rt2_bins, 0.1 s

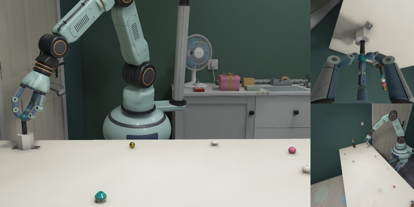R 306 -445 115, 16 -42 -89, 97 -7 21, 18, tips 0 -19 145, 16 9 146, -12 6 146. Base. Camera 1399 -231 349, -96 20 -19, 21 98 -1

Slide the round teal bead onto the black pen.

0 128 128 128 128 128 128 250 128 127 129 129 129 129 127 129 128 128 128 128
